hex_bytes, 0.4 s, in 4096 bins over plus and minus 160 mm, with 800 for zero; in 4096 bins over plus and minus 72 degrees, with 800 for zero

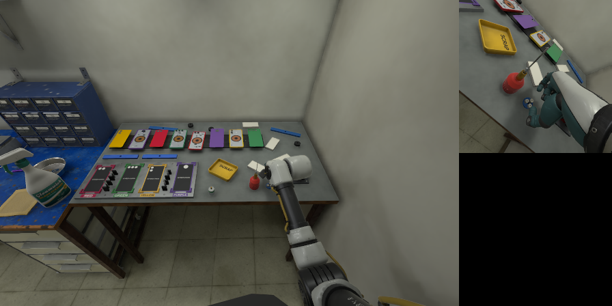R 170 644 516, -1 100 2, -22 -2 97, 23, tips 16 21 107, 17 74 108, 6 43 74, -10 40 66, -21 39 59. Base. Head -13 42. Camera 682, 0 69 73, 100 0 0

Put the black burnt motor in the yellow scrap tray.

7F97FE7F6800800800B378047C18667FB86387F7F380D88B800800800800800800800800800800800
